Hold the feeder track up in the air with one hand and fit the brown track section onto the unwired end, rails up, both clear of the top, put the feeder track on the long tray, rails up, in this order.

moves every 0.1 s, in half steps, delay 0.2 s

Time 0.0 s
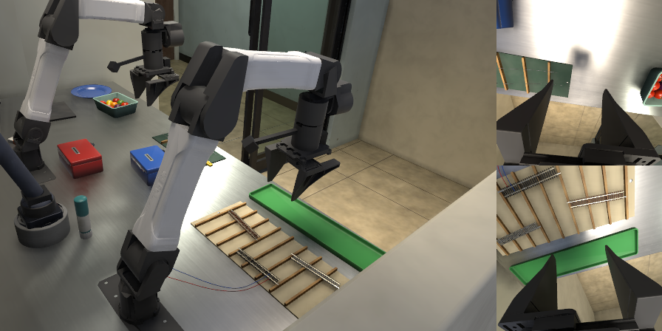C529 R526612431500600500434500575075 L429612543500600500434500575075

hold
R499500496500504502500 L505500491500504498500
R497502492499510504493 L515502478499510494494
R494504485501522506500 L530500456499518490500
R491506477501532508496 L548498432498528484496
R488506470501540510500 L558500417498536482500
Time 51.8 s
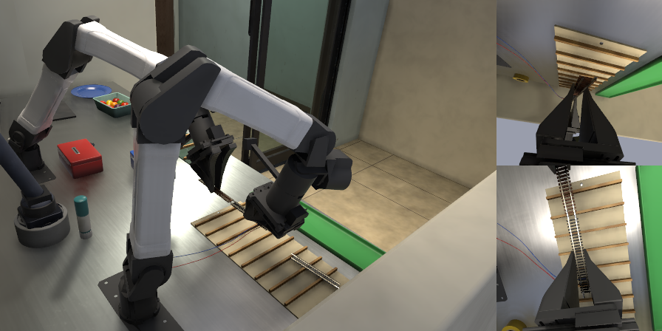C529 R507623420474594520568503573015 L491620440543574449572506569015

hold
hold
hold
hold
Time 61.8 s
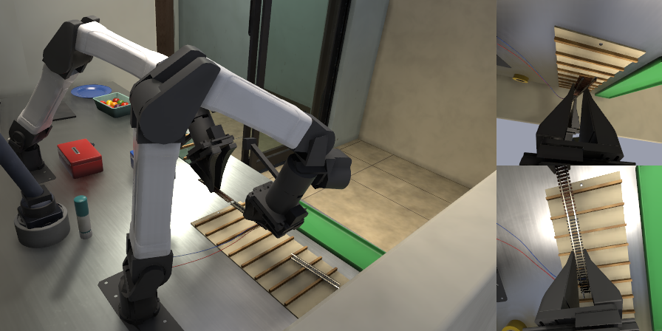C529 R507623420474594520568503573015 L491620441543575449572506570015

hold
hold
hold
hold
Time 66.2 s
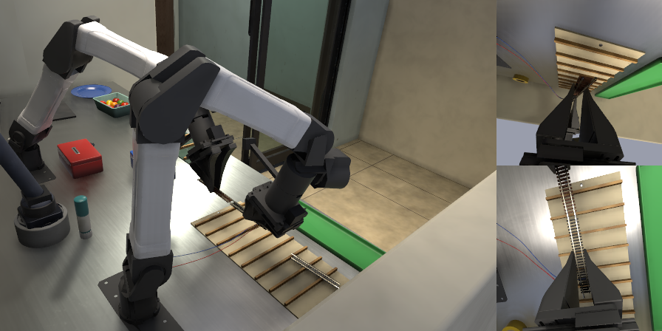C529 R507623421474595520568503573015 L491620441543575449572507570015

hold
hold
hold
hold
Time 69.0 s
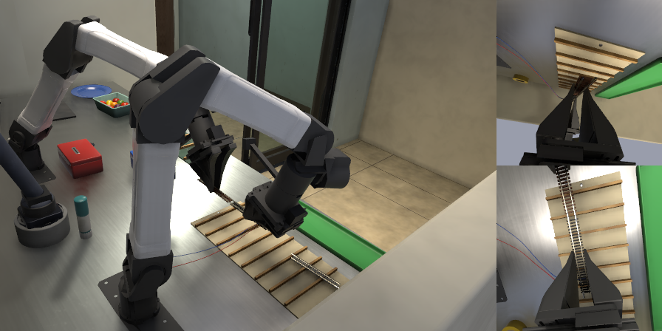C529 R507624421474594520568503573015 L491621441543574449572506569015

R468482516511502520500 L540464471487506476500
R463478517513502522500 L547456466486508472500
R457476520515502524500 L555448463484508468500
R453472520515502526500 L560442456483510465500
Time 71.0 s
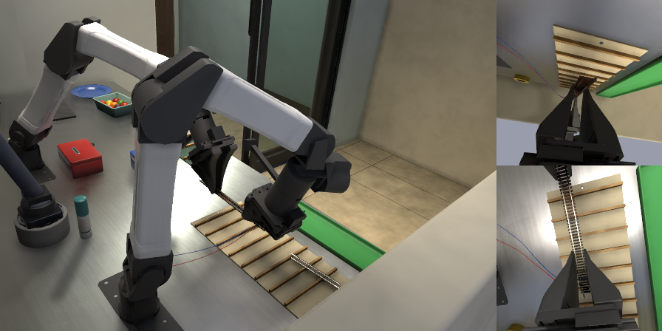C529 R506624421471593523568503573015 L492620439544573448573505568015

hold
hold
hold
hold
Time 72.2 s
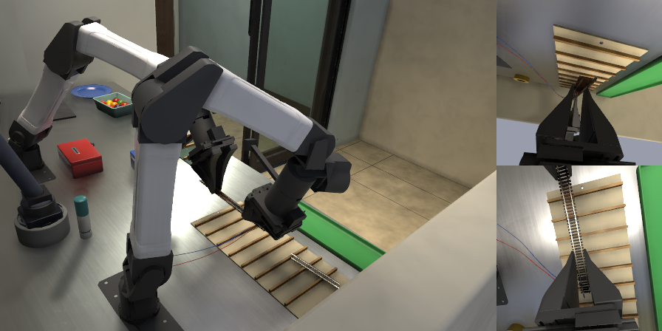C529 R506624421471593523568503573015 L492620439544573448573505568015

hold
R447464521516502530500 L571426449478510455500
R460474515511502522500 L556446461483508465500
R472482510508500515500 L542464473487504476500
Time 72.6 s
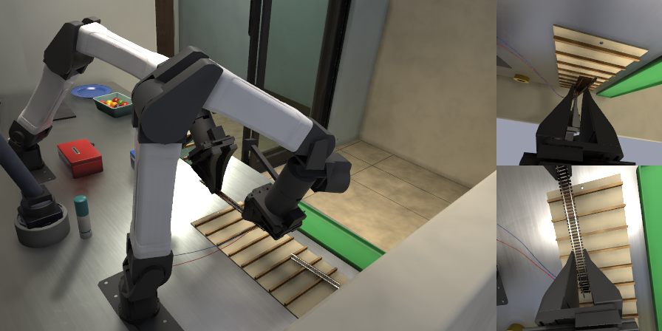C529 R506624421471593523568503573015 L492620439544573448573505568015

R485490506505500509500 L530480486492502485500
R496496501502500502500 L519490493495500491500
R504500499500500498500 L508500499498498498500
R508502497499498496500 L501506504500498502500
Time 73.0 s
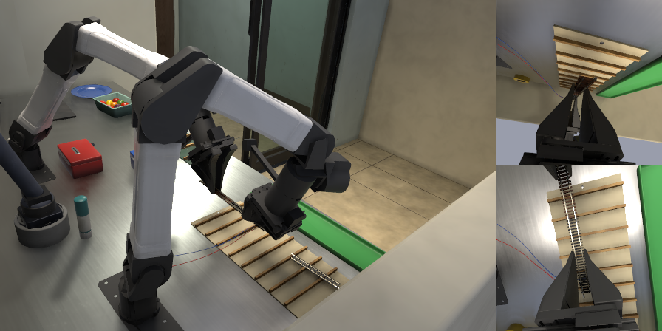C529 R506624421472594522568503573015 L491621440543574448573506569015

R513504496497498494500 L495510505501496504500
L494510503
hold
R506504499499500496500
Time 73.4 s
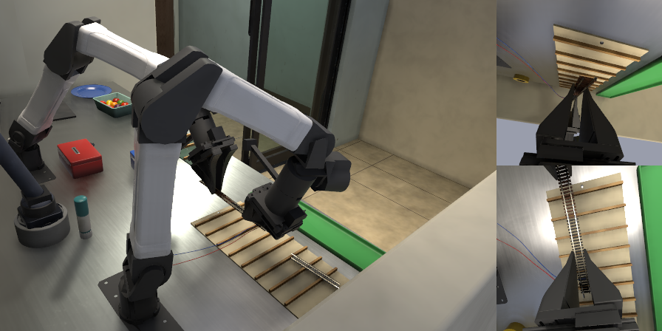C529 R507624420473594521568503573015 L492621440543574449572506569015

hold
hold
R506502499
hold
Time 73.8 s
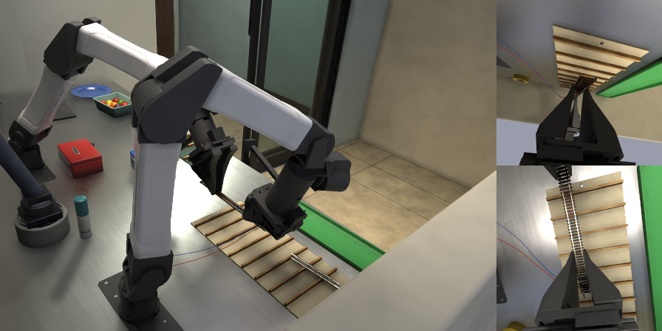C529 R507624420474594521568503573015 L492621440543574449572506569015

hold
hold
hold
hold
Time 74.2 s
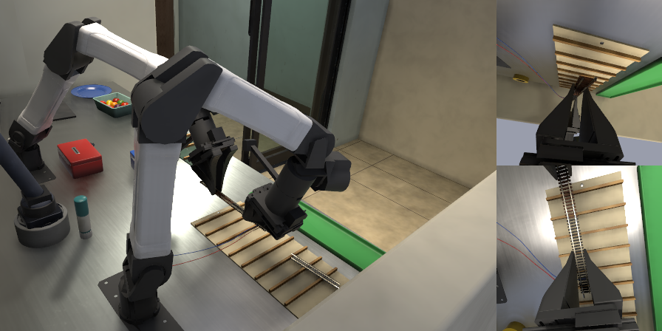C529 R507624420474594520568503573015 L492621440543574449572506569015

hold
hold
hold
hold
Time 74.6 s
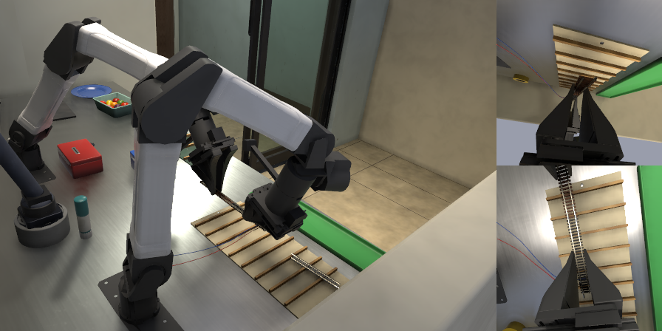C529 R507624420474594520568503573015 L492621440543574449572506569015

hold
hold
hold
hold
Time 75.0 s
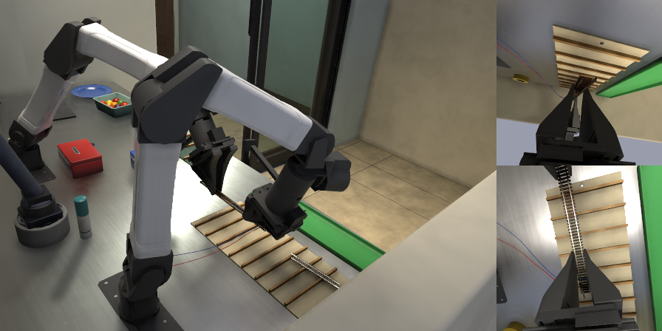C529 R507624420474594520568503573015 L492621440543574449572506569015

hold
hold
hold
hold
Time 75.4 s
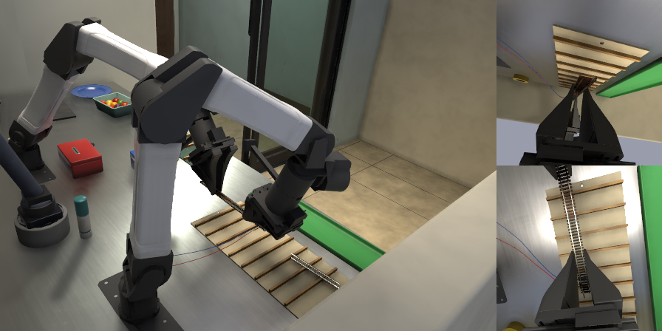C529 R507624420474594520568503573015 L492621440543574449572506569015

hold
hold
hold
hold
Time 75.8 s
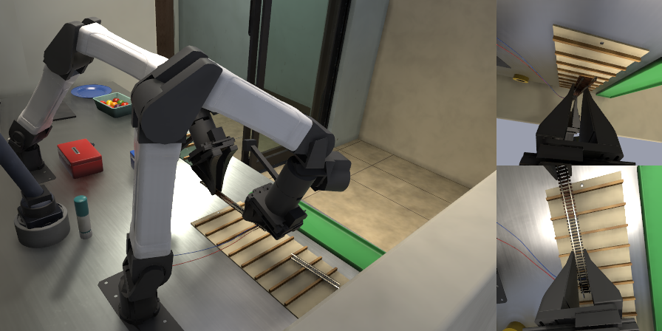C529 R507624420474594520568503573015 L492621440543574449572506569015

hold
hold
hold
hold
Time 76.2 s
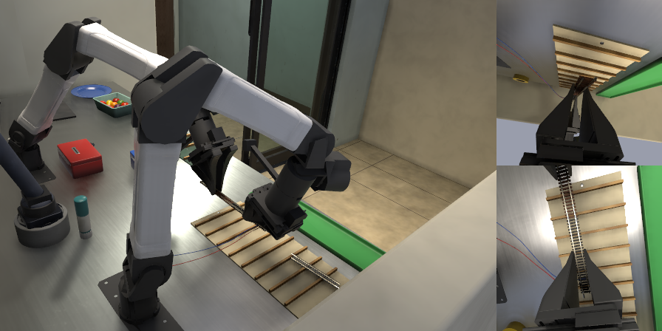C529 R507624420474594520568503573015 L492621440543574449572506569015

hold
hold
hold
hold
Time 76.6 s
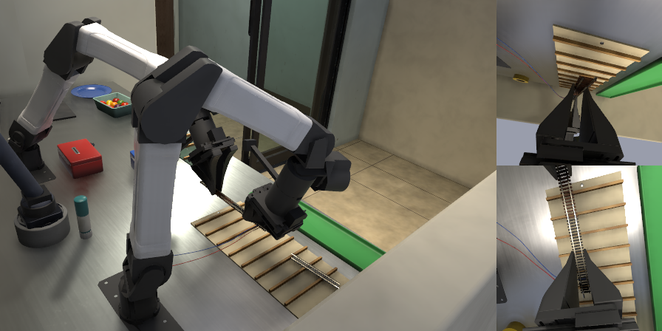C529 R507624420474594520568503573015 L492621440543574449572506569015

hold
hold
hold
hold
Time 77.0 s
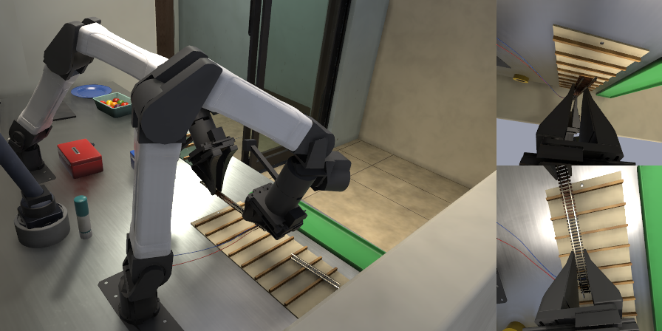C529 R507624420474594520568503573015 L492621440543574449572506569015

hold
hold
hold
hold
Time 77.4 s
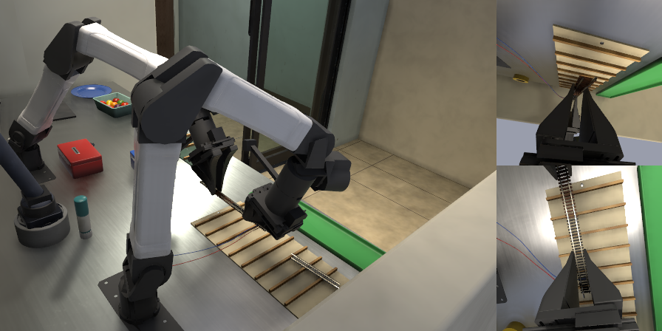C529 R507624420474594520568503573015 L492621440543574449572506569015

hold
hold
hold
hold
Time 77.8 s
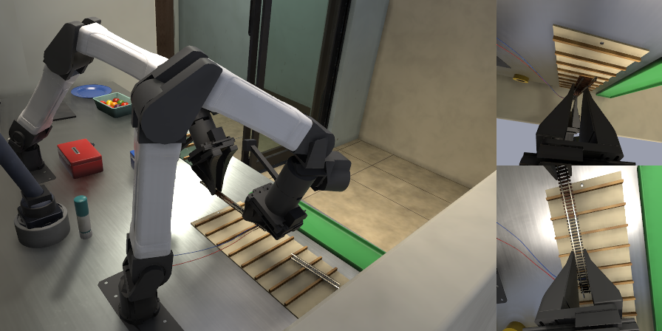C529 R507624420474594520568503573015 L492621440543574449572506569015

hold
hold
hold
hold
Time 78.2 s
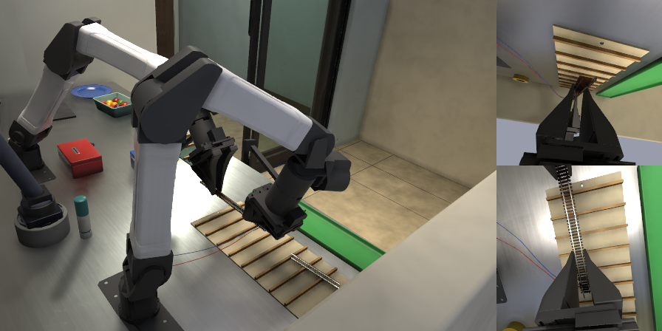C529 R507624420474594520568503573015 L492621440543574449572506569015

hold
hold
R502500500500500498500 L498502502500498502520
R498498502502500500500 L502496498500500500500
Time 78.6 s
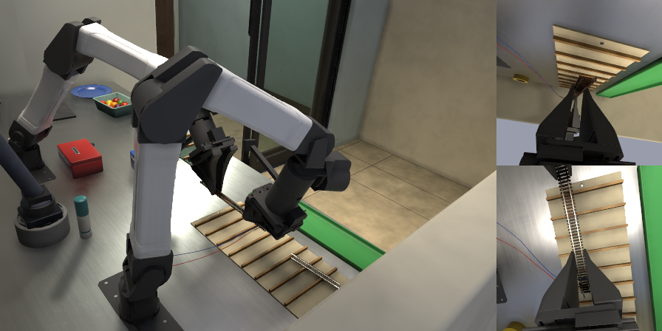C529 R507624420474594520568503573015 L492621440544574449572506569015

L505496497498500498500
R499498504
R500498502 L500500500500500500500
hold
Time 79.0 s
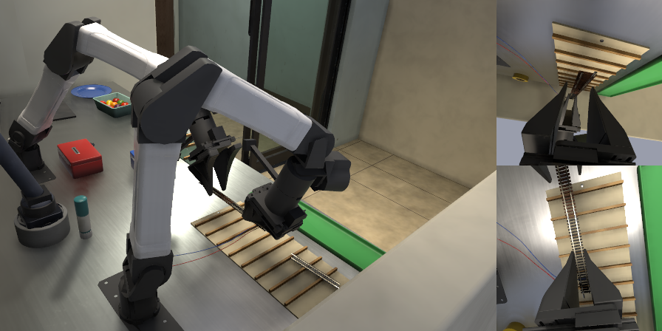C529 R507624420473594521568503573015 L492621440544573448572505569035

hold
hold
L500484502500498502503
L497466510500496502510
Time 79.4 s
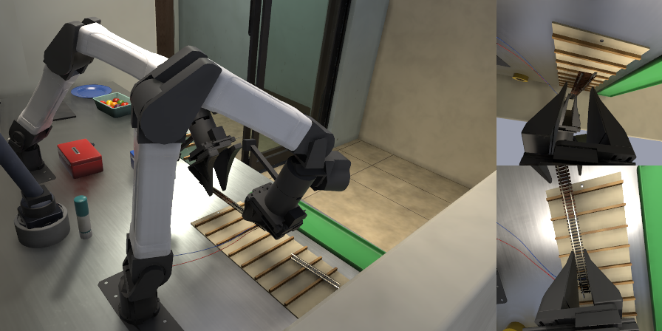C529 R507624420473594521568503573015 L492621440544573448572505569035

L491454535503490505500
R502498502502500500500 L483450566507480509507
R515498508504500499500 L479458592509474511500
R534500517507500495500 L478468604508470513500
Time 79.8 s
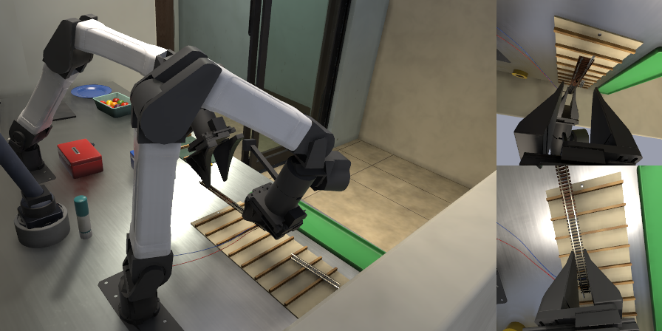C529 R507624420473594521568503573015 L491614446545575452568506573052

R559498528512500489500 L479482596507472511500
R578496537516502486500 L483490578505476509500
R591498541520502485500 L486496557505482507500
R597502541520502485500 L489498539503488506500
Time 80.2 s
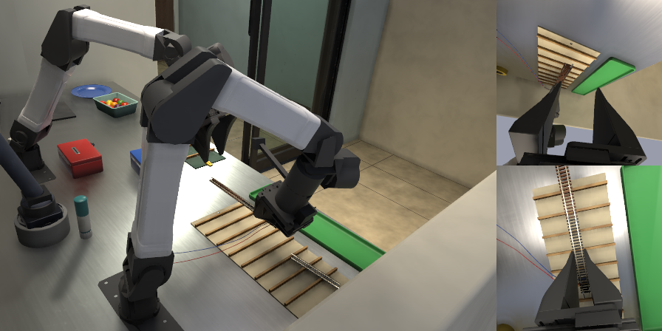C529 R519624426481594528569493572015 L488610465547581465552506585052

R597506541520502485500
R595508541518502484500 L495498509
R592514539518502484500
R588522534518502486500
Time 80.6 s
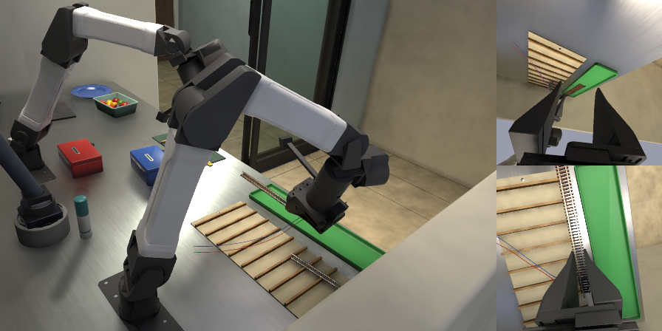C529 R535625432490592538568479570015 L487610468546582467550507587052

R571530528516500488500
R551536523511500491500
R530534516507500495500
R517528508505500497500
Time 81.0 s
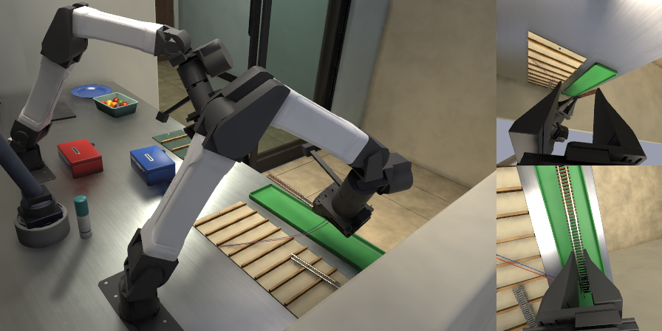C529 R548630437497589546567467567015 L487610468547582467549507587052

R507516505
hold
hold
hold
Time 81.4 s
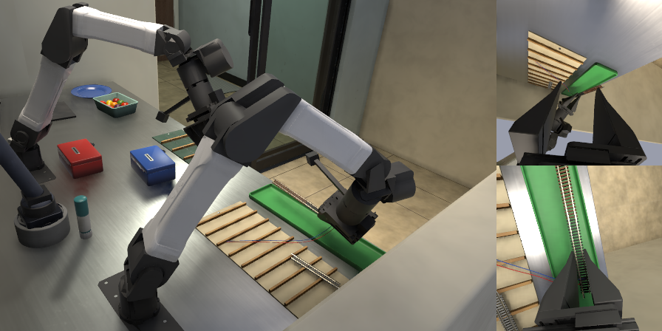C529 R551633438499588547566465566015 L487610468547582467549507587052

hold
hold
hold
hold
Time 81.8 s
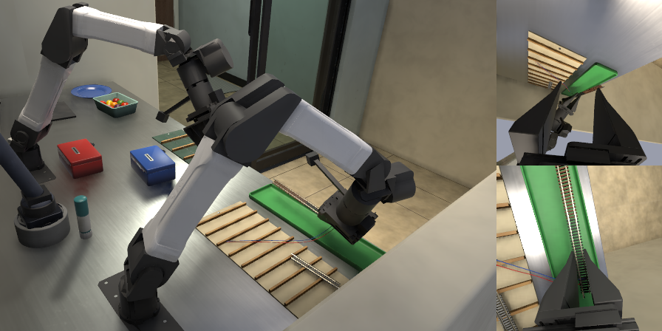C529 R551633438499588547566465566015 L487610468547582467549507587052

hold
hold
hold
hold
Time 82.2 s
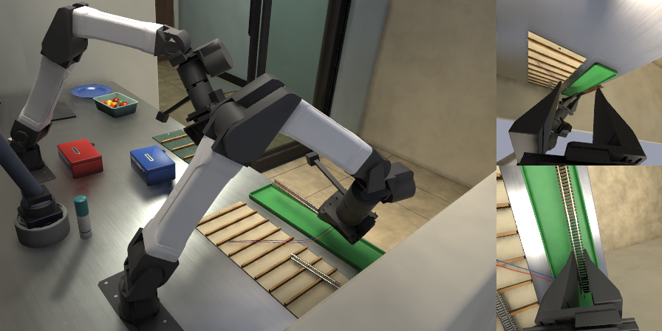C529 R551633438499588547566465566015 L487610468547582467549507587052

hold
hold
hold
hold
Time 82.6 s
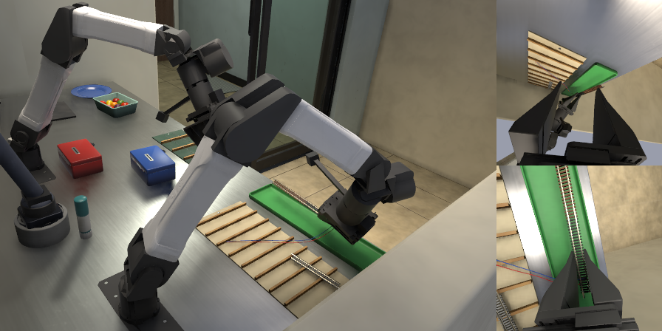C529 R551633438499588547566465566015 L487610468547582467549507587052

hold
hold
hold
hold
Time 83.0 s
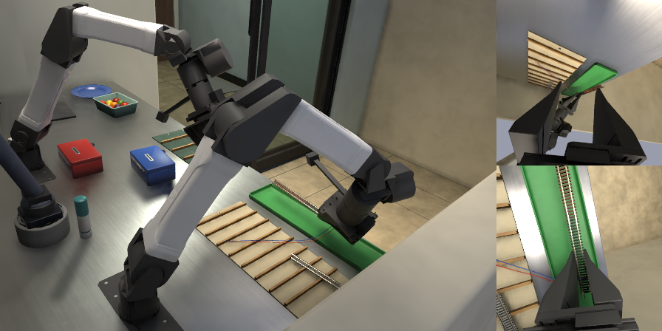C529 R551633438499588547566465566015 L487610468547582467549507587052

hold
hold
hold
hold
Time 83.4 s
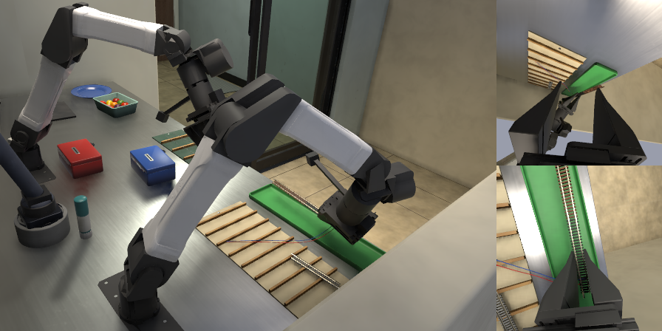C529 R551633438499588547566465566015 L487610468547582467549507587052

hold
hold
hold
hold
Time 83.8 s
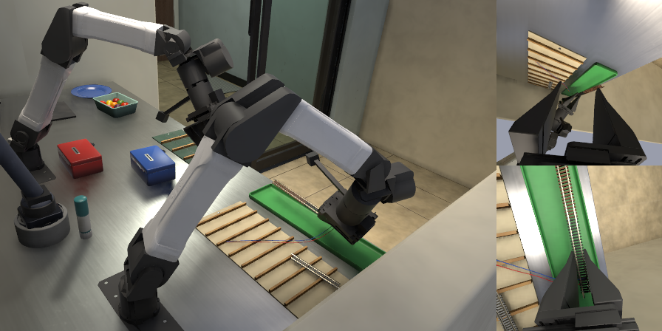C529 R551633438499588547566465566015 L487610468547582467549507587052

hold
hold
hold
hold
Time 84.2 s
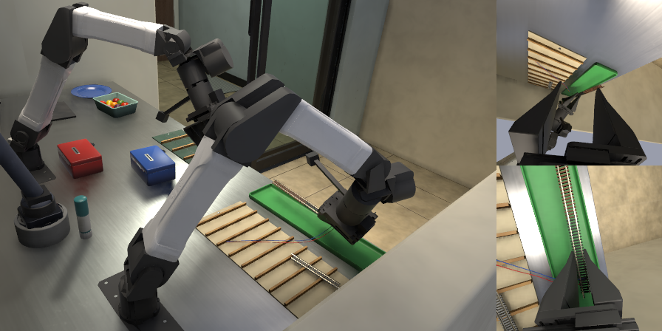C529 R551634438499588547566465566015 L487610468547582467549507587052

hold
hold
hold
L498498500
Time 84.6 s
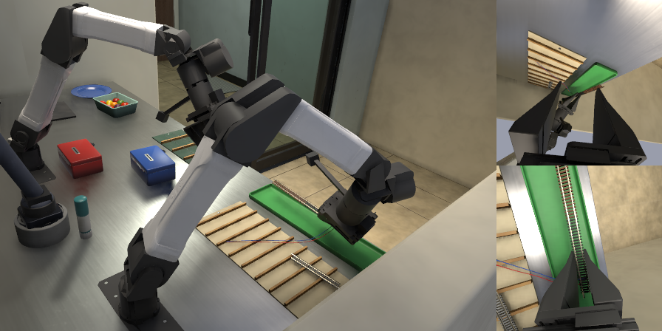C529 R551634438499588547566465566015 L487610468547582467549507587052

hold
hold
hold
hold
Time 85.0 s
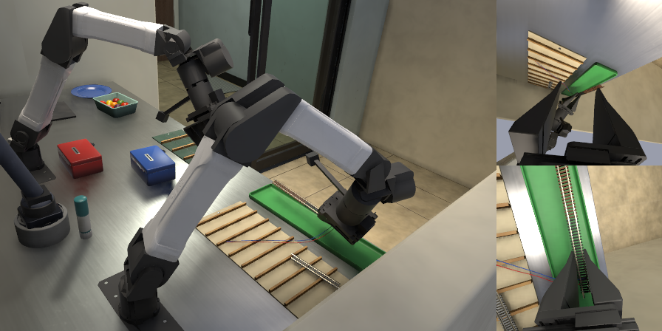C529 R551634438499588547566465566015 L487610468547582467549507587052

hold
hold
hold
hold
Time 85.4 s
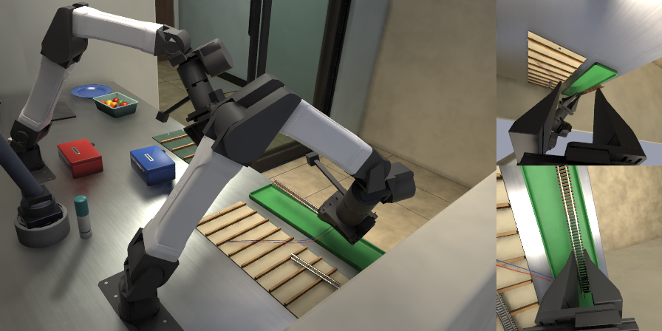C529 R551634438499588547566465566015 L487610468547582467549507587052

hold
hold
hold
hold
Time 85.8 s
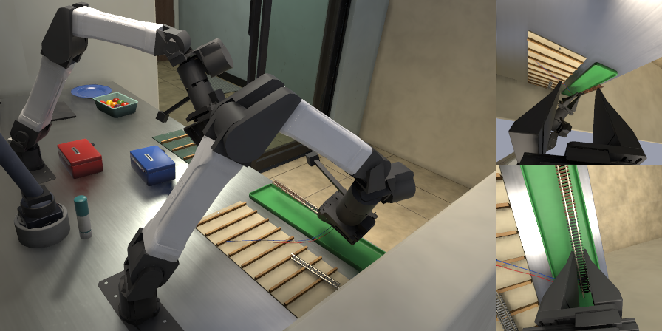C529 R551634438499588547566465566015 L487610468547582467549507587052

hold
hold
hold
hold
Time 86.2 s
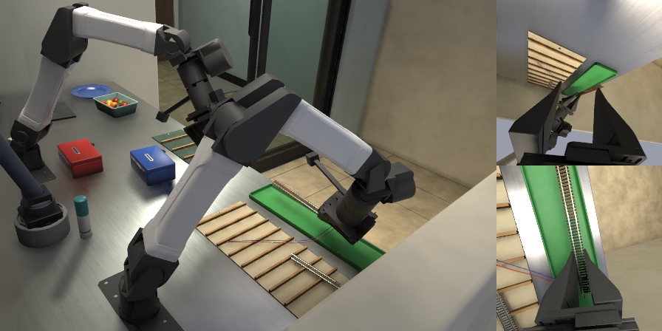C529 R551634438499588547566465566015 L487610468547582467549507587052

hold
hold
hold
hold
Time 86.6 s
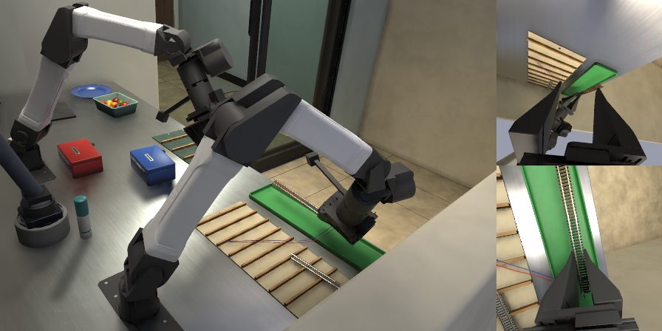C529 R551634438499588547566465566015 L487610468547582467549507587052

hold
hold
hold
hold
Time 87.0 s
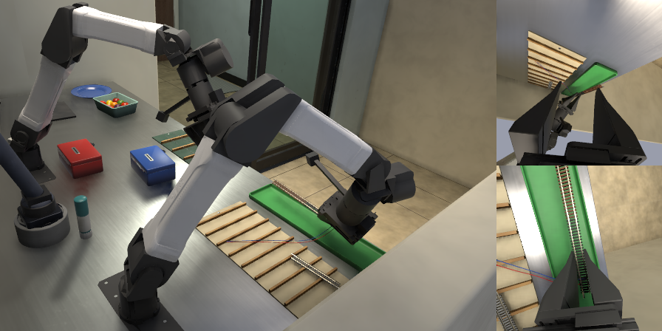C529 R551634438499588547566465566015 L487610468547582467549507587052

hold
hold
R501512508502496500500
R504524513500490498500
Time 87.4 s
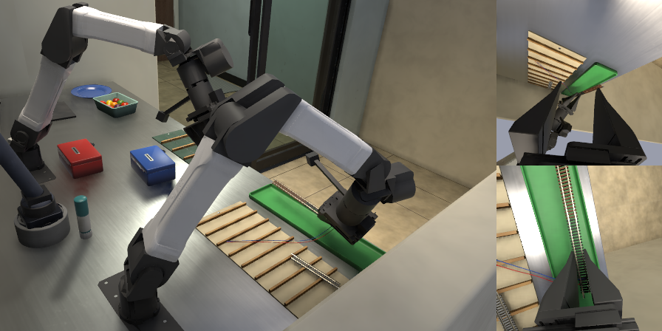C529 R551634438499588547566465566015 L487610468547582467549507587052

R506532515499488496500
R504532515499490496500
R501530510
R501524506500496498500
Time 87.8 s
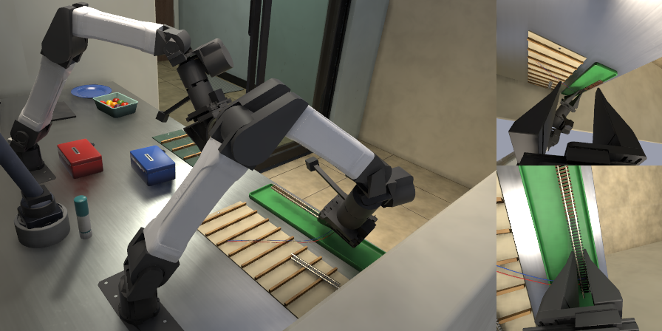C529 R551639441497588547562465570015 L487610468547582467549507587052

R500516502498498500500
R500510500495498503500
R500512498486498512500
R500514498477498521500
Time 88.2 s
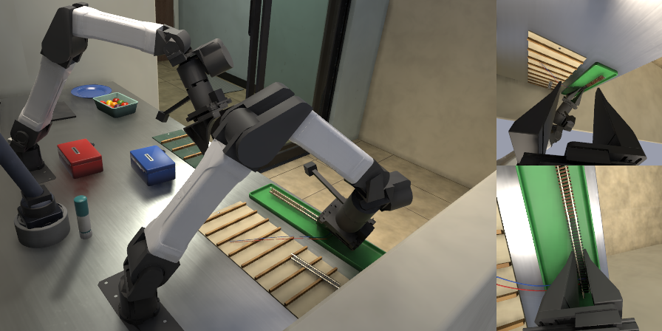C529 R551641442496588547561465571015 L487610468547582467549507587052

R499516496470498524500
R499516494468500524500
R499516494476500517500
R499516494
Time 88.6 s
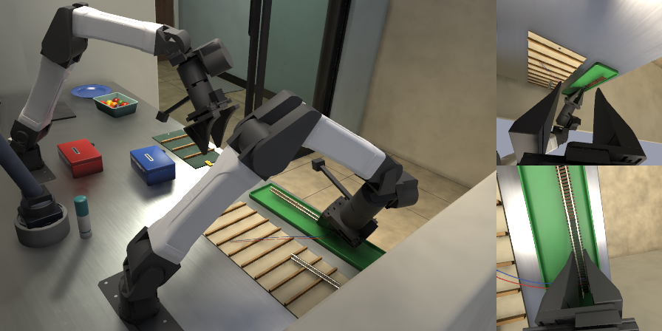C529 R551641442482592535565484574015 L487610468547582467549507587052

hold
hold
hold
hold
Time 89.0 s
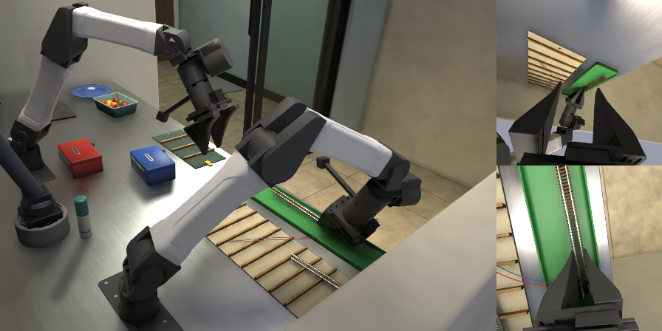C529 R551641442479592532565489575015 L487610468547582467549507587052

hold
hold
hold
hold
